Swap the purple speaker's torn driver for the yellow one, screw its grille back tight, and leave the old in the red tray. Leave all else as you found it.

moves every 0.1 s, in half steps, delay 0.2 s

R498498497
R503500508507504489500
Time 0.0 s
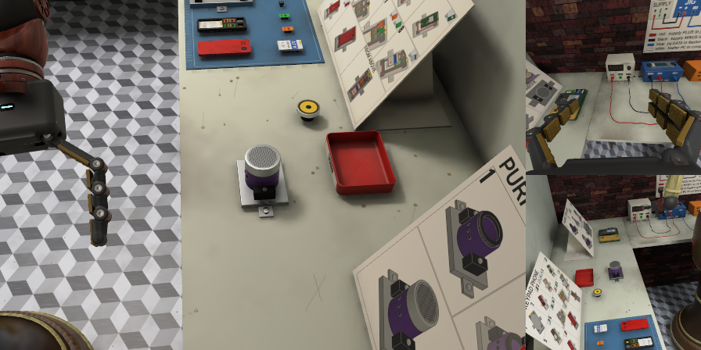C549 R444613320519544412402504481132e401483375

R513504520517508474500
R524508534531514458500
R530510545539520449500
R534510550546526446500
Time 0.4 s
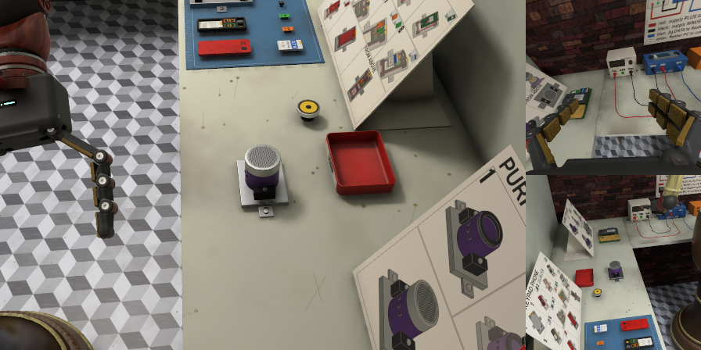C549 R447614324521549415403518486132e399482375

R536510553549528446500
R538508554550532450500
R538508554551536455500
R539506556551542455500
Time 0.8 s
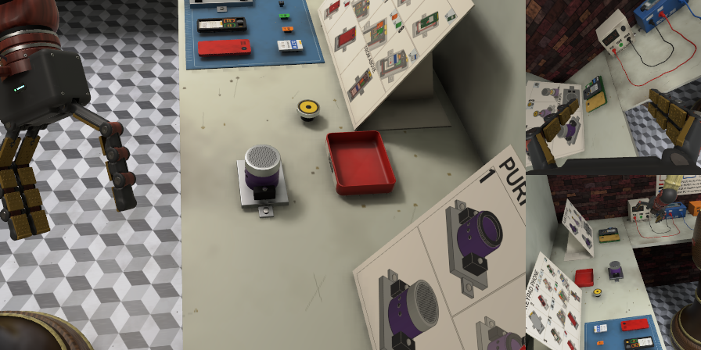C549 R454617335528565429418555517132e391478373

R540508558548546454500
R539508559543548454500
R541506559538550455500
R540506558538552458500
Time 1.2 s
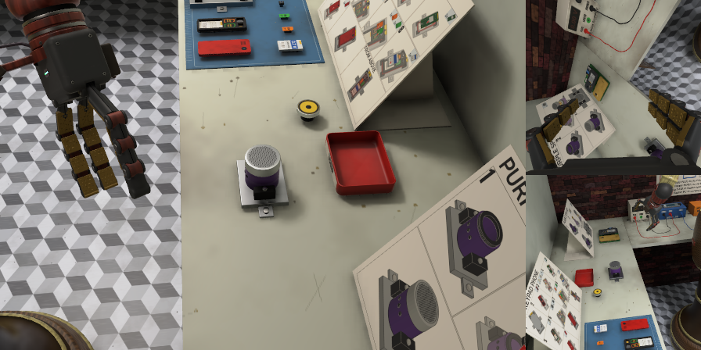C549 R463619347533576445453564561132e386477372

R540508558540554463460
R539512559545556470460
R537516557548556477460
R536518556549558484500
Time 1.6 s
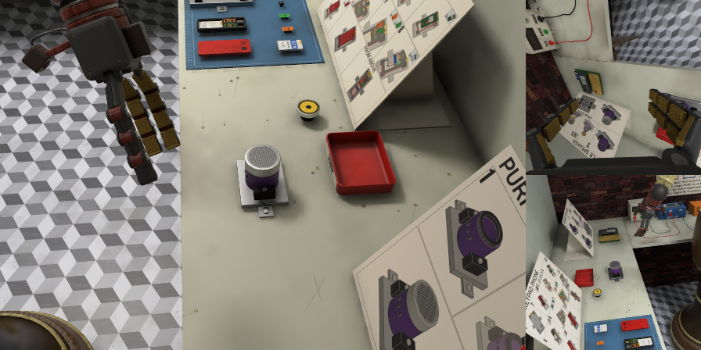C549 R472621361535581453502550587132e387481375

R538520554549560487500
R538524554547564491460
R536528556543566497460
R537530557541566501500
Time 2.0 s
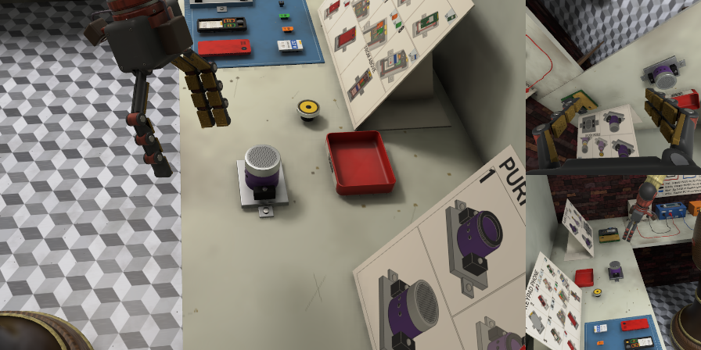C549 R481626373528591469547515587117e393484376

R534534557538568503500
R535538554533568507500
R532540551530566509500
R529538546523562510500
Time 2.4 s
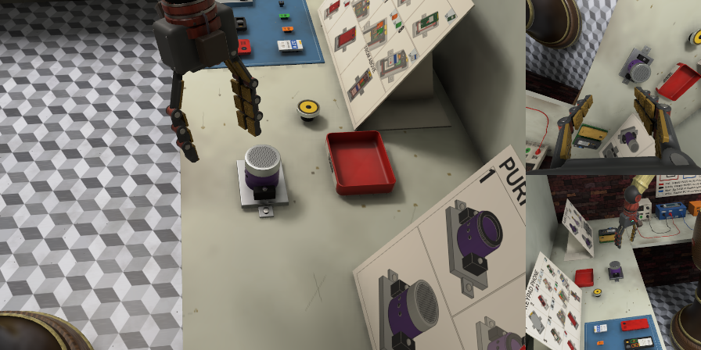C549 R488632384517597483581496559085e405490378

R524534540519554511500
R518526532515542509500
R512518521512530506500
R504508512508518504500
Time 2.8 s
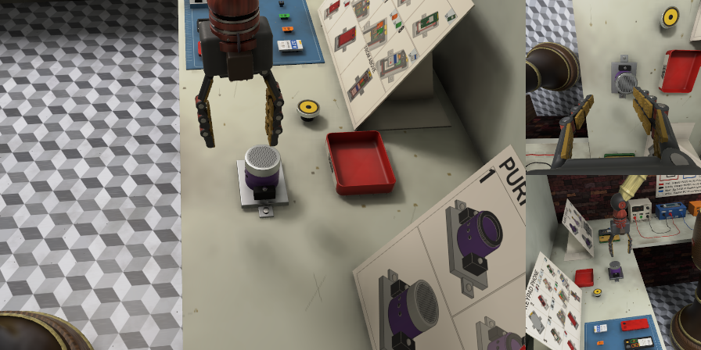C549 R496642396503600496599498512082e418500381

R500502503
hold
hold
hold
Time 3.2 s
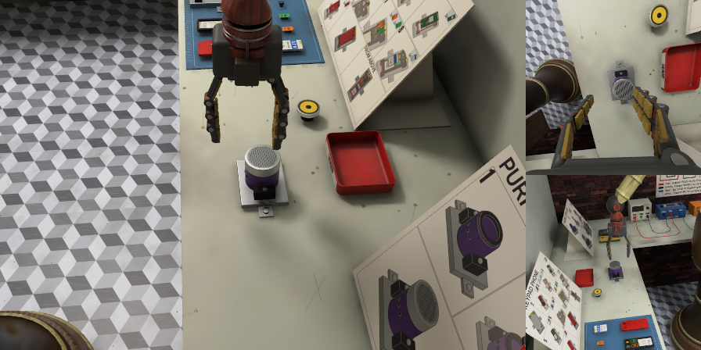C549 R498644398500600500600500500082e422503381

hold
hold
R495494497
R495492497
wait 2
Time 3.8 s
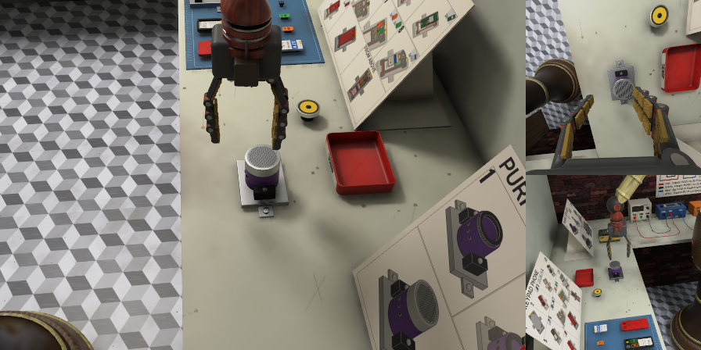C549 R497644398500600500600500501082e421503381

hold
R524506501500502500500
R545516503
R537538502
R514552499502500499460
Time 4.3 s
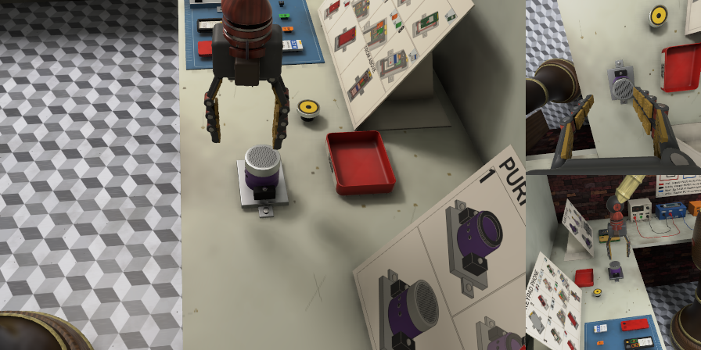C549 R499644399500600500600500500082e423504381

R498550497500500497460
R495534497500500497460
R494516499
hold
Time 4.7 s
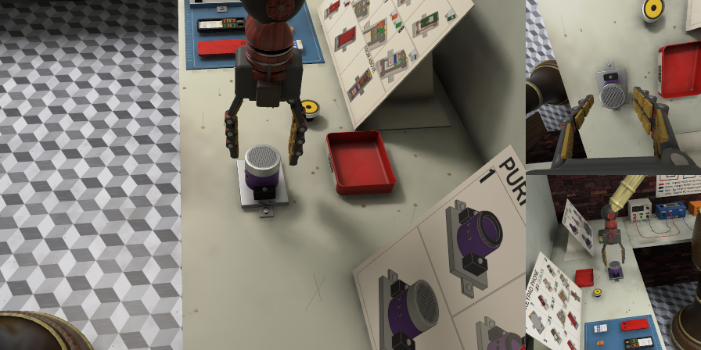C549 R505653399499600500600501500082e429513382

R499496498500500500460
R498496497500500500460
R498496497500500500460
R499496498500500500460
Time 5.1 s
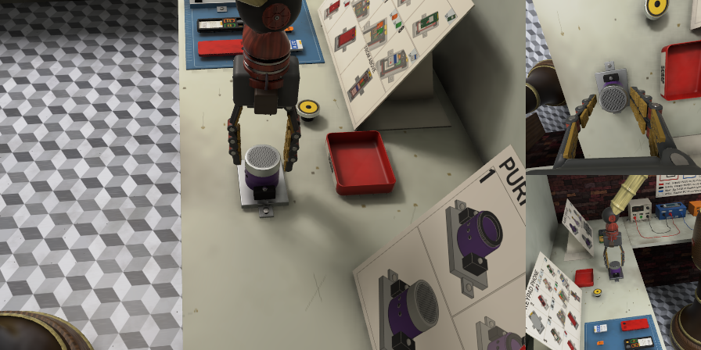C549 R504657399500600500600500500066e429515382

R499496498500500500490
R499496498500500500490
R499496498500500500490
hold
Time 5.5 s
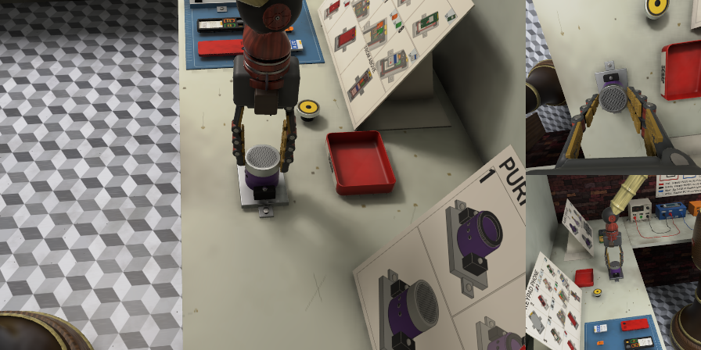C549 R504657399500600500600500500057e429515382

hold
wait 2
R499496498502472499500
R499496498502442499500
R499496498500418500500
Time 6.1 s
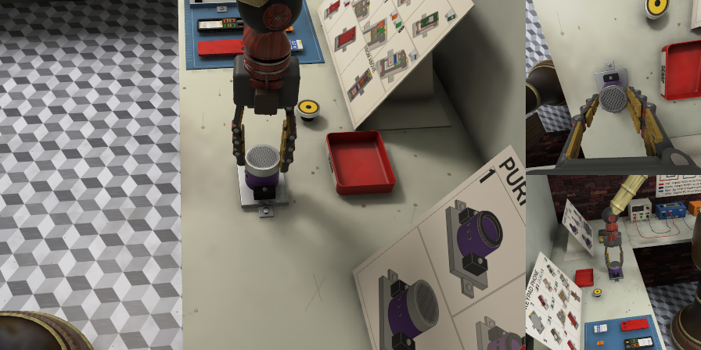C549 R504657399500600500600500502057e429515382

R499496498500404500500
R499496498502398499500
R499496498502398499500
R499496498502398499500
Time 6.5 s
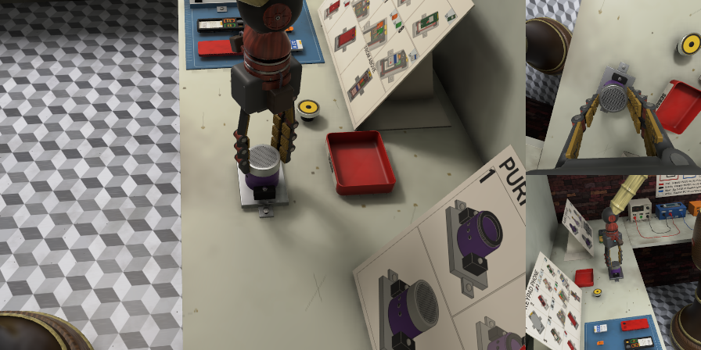C549 R504657399500600500580500560057e430515382

R499496498502396499500
R499496498502396499500
R499496498502398499500
R499496498502398499500
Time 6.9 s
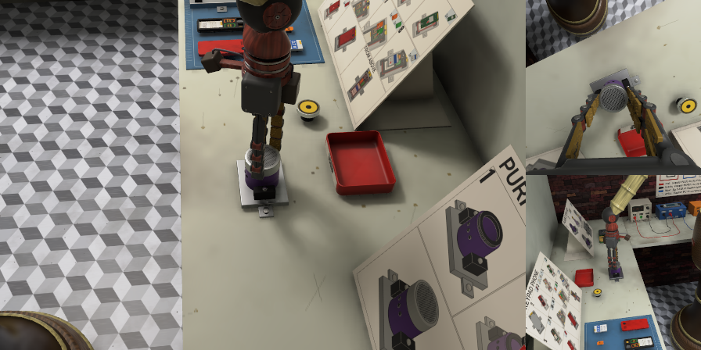C549 R504657399500600500514500599057e430515382

R499496498502398499500
R499496498501398502500
R499496498501398502500
R499496498501396502500
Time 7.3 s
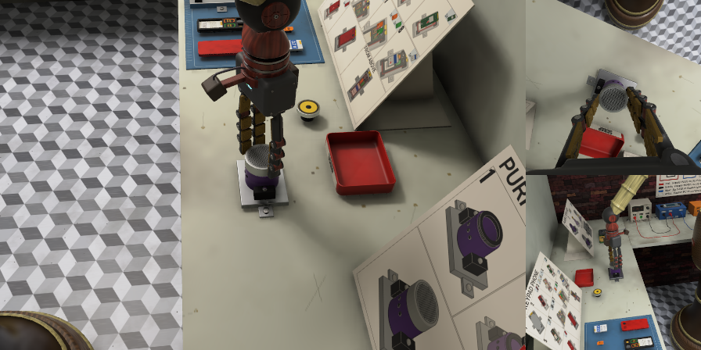C549 R504657399501600500450501587057e430514382

R498496497501396502500
R498496497501398502500
R498496497501398502500
R498496497501398502500
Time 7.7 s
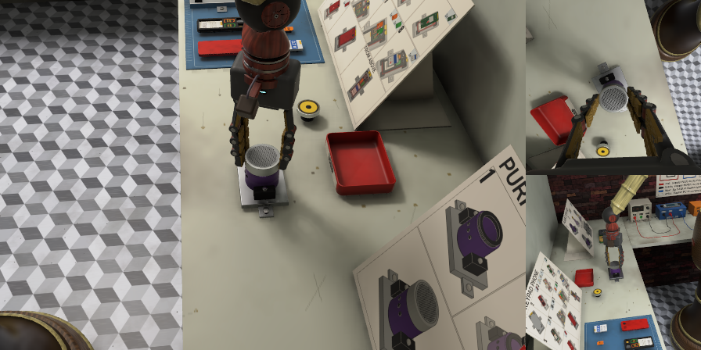C549 R504657399501600500402501517057e430514382

R499496498500398500500
R499496498500398500500
R500496497500398500500
R500496497500396500500
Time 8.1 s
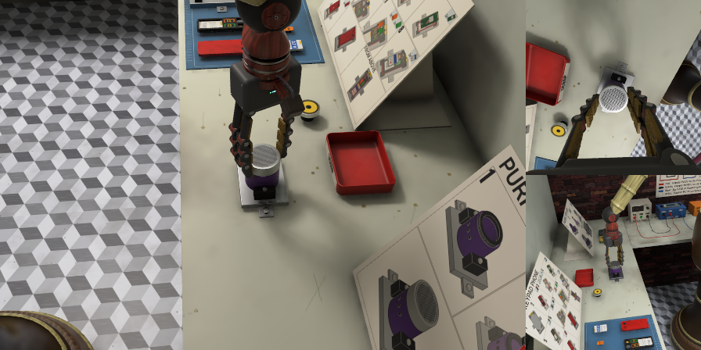C549 R504657399500600500417501444057e430514382

R500496497499400498510
R500496497499424498508
R500496497500450500512
R500496497500476500500
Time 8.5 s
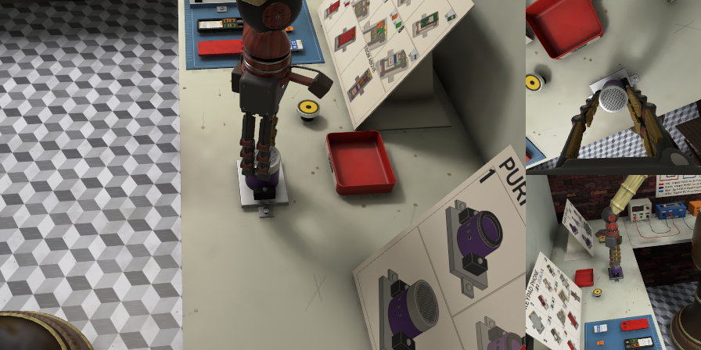C549 R504656399500600500476500403057e430514382

Re497514500
hold
R493496498500500500500
hold
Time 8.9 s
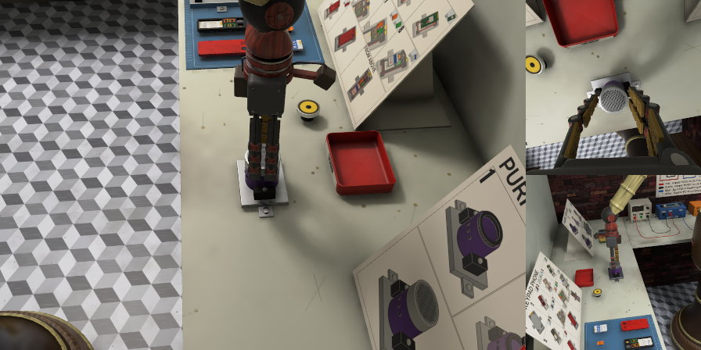C549 R505656399500600500492500400068e430514382

R496496498500506500500
R499496498499534498500
R499496498499564498500
R499496498500588500500
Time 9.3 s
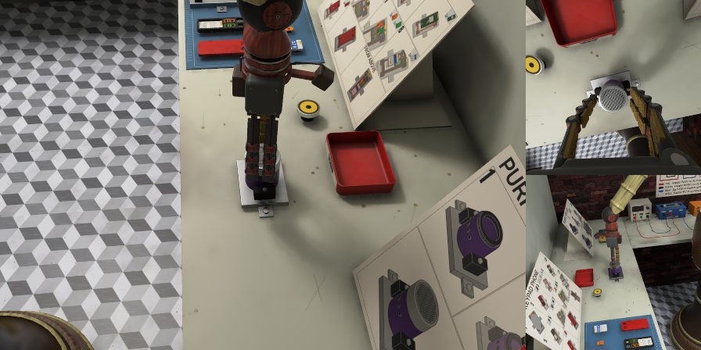C549 R504656399500600500487500401069e430514382

R498496497500602500500
R498496497500608500500
R497496500500610500500
R497496500500608500500
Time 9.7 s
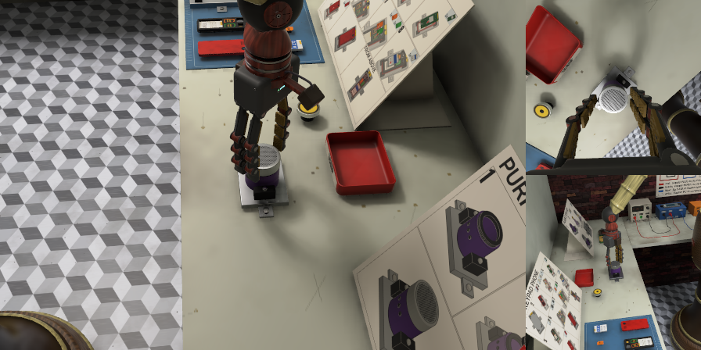C549 R505656399500600500435500424069e430514382

R496498498500608500500
R498498497500608500500
R498496497500608500500
R496496498500608500500
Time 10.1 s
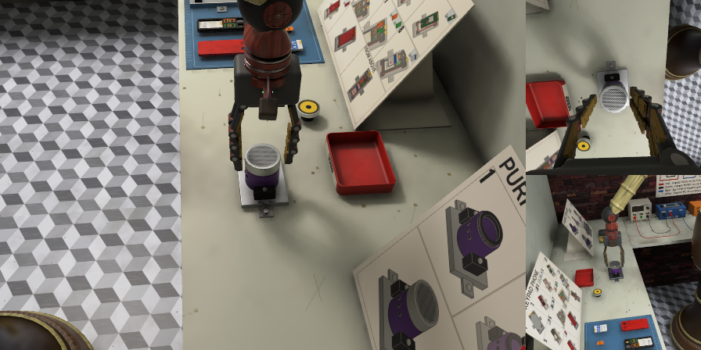C549 R505656399500600500400500505069e430514382

R496496498500608500500
R497496500500608500500
R499496498500608500500
R498498497500608500500
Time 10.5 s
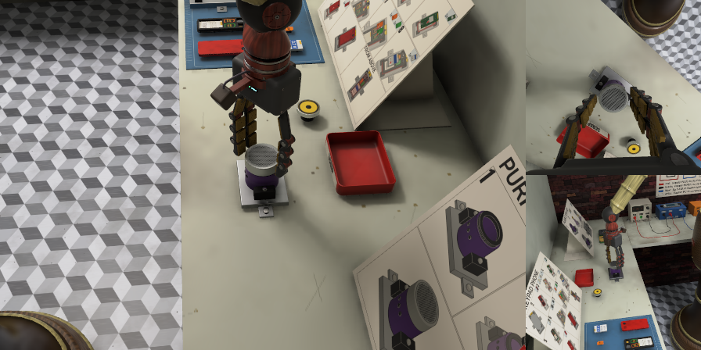C549 R504656399500600500435500576069e430514382

R498496497500608500500
R498496497500608500500
R499494498500608500500
R497496500500608500500
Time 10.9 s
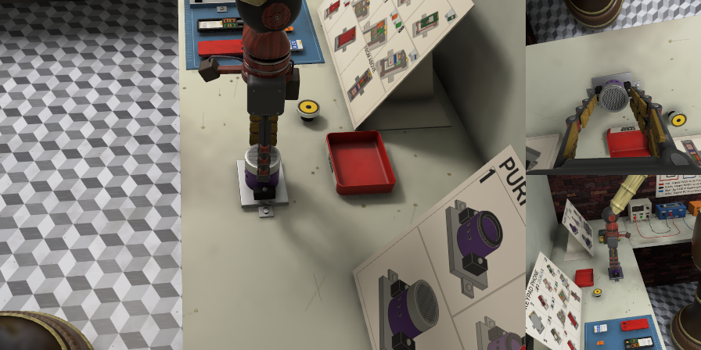C549 R504657399500600500500500600069e430513382

R497496500500608500500
R496496498500608500500
R499496498500610500500
R499496498500610500500
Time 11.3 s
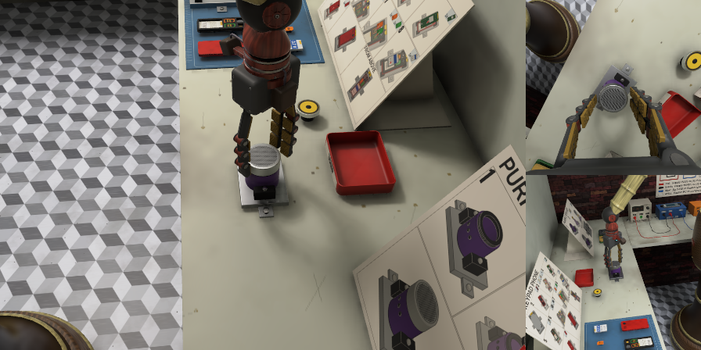C549 R504656399500600500580500561069e430513382

R496496498500608500500
R496496498500608500500
R499496498500604500460
R499496498500580500460
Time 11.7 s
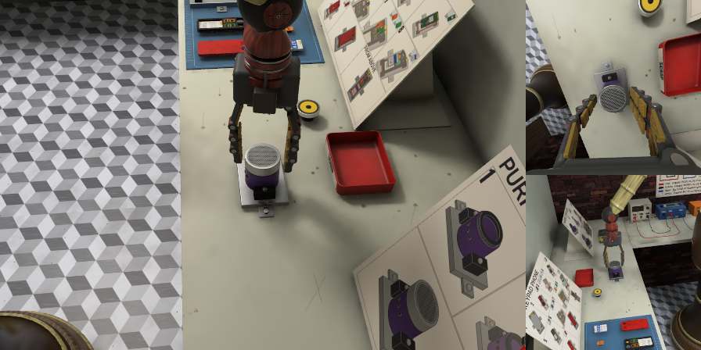C549 R504656399500600500599500483069e430513382

R497496500500550500460
R496496498499524498500
R498496497500508497460
R499496498502500499460
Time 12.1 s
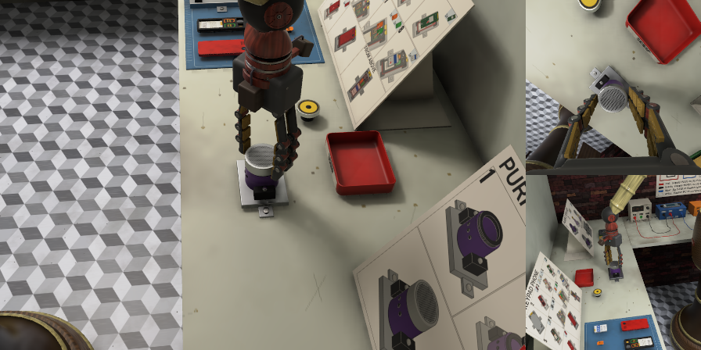C549 R504656399500600500577500436061e431513382

R500496497500500500490
R500496497500500500490
R500496497500498500490
hold
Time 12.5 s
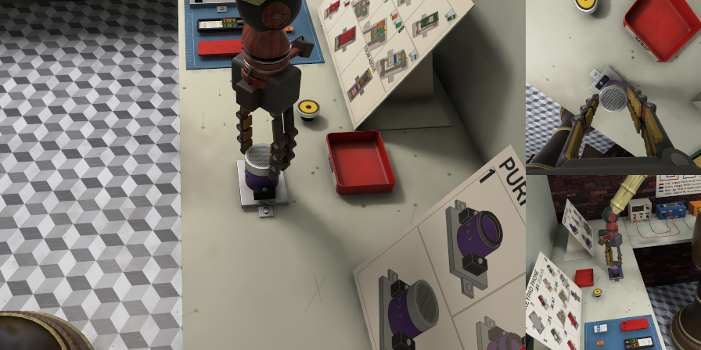C549 R504656399500600500576500435057e430513382

hold
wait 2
R500496497500466500500
R500496497500432500500
R500496497502410499500
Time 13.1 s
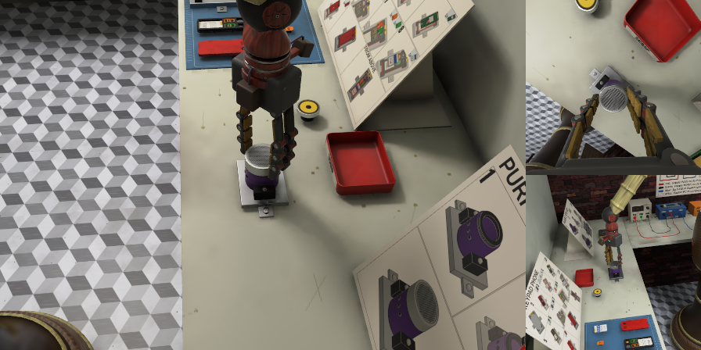C549 R504656399500600500576500436057e431513382

R500496497502398499500
R500496497500394500500
R500496497500394500500
R500496497502394499500
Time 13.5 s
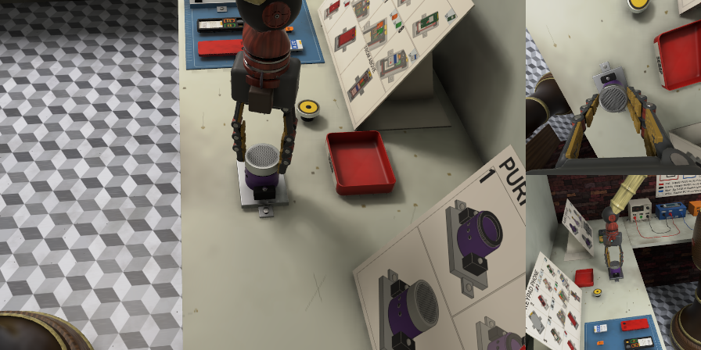C549 R504656399500600500600500491057e431513382

R500496497500392500500
R500496497500392500500
R500496497502394499500
R499496498500394500500
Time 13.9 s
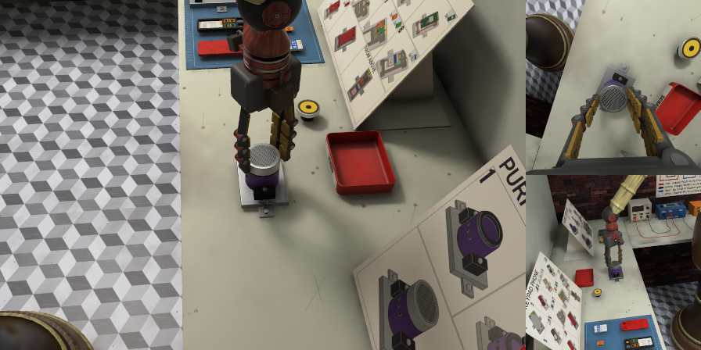C549 R504656399500600500583500556057e431513382

R499496498500392500500
R499496498502392499500
R499496498500394500500
R499496498500394500500
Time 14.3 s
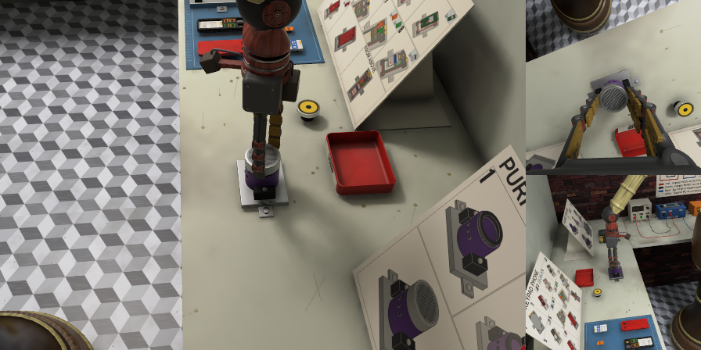C549 R504656399500600500508500600057e431513382

R499496498500394500500
R499496498500394500500
R499496498501396502500
R499496498501396502500
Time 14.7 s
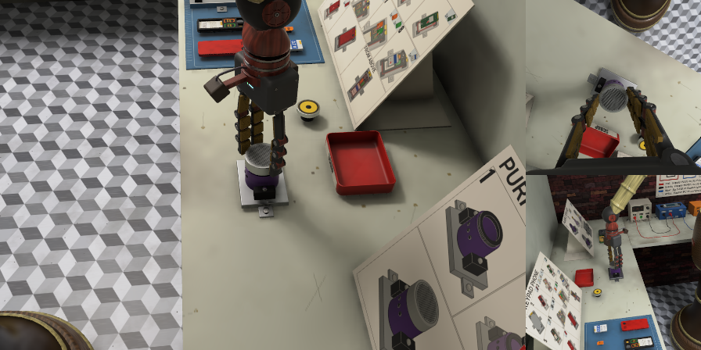C549 R504656399500600500434500575057e431512383

R499496498501394502500
R499496498501394502500
R498494497501396502500
R498494497500396500500
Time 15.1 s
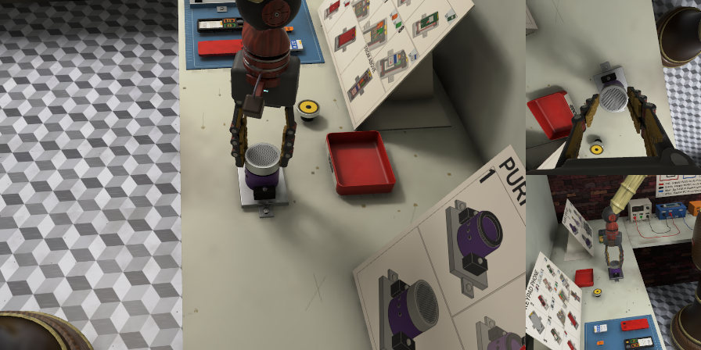C549 R504656399500600500401500517057e431512383

R498494497500394500500
R499494498500394500500
R499492498500396500500
R498492497500406500500
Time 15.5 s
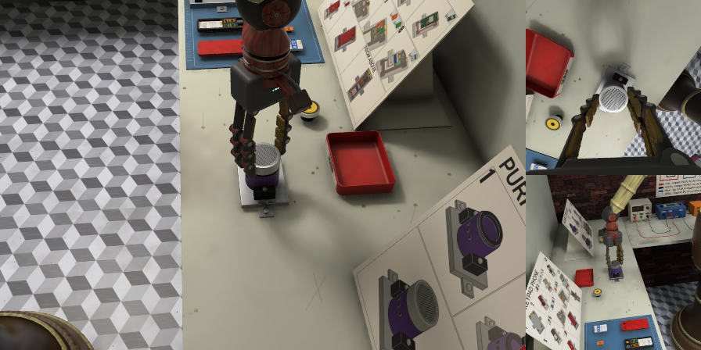C549 R504656399500600500419500442057e431512382

R498492497500420500500
R498494497500452500500
hold
hold
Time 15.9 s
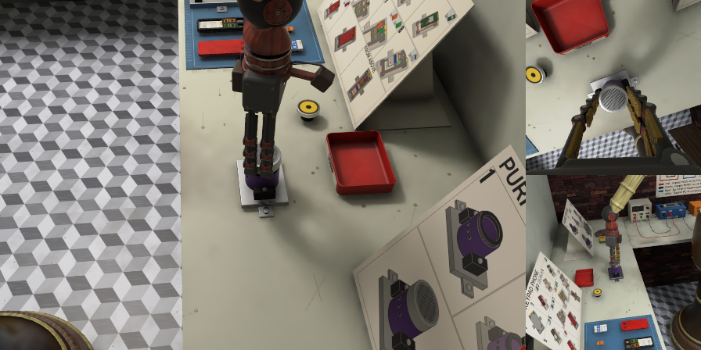C549 R505655399500600500485500401057e431512382

hold
R489472511500498500500
R477450529500494500500
R458460556500488500500
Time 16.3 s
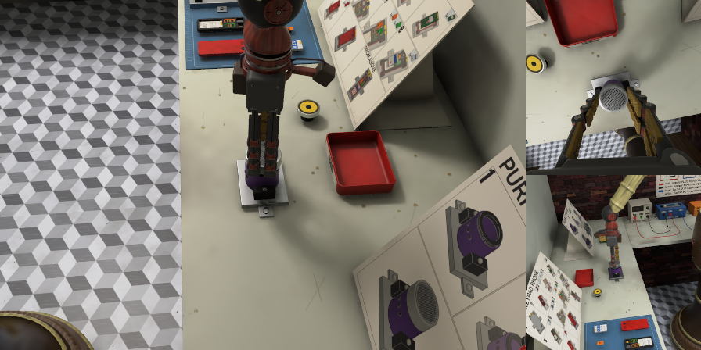C549 R505655399500600500492500400057e431512382

R441490577500484500500
R437508588500482500500
R440516585501482502500
R449536571501484502500
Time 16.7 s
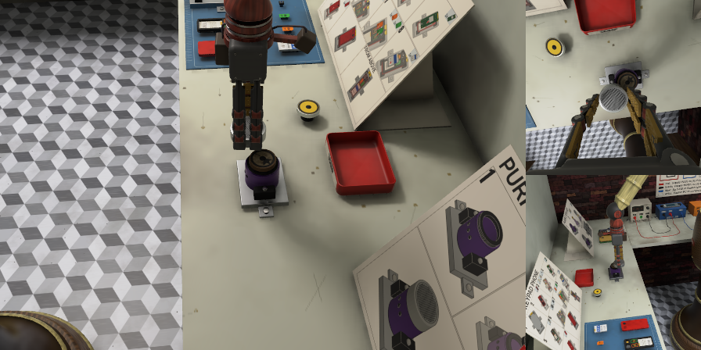C549 R496649410501600500500500400057e425505388

R457558552503488500500
R474570528
R489566509502498499500
R499550498
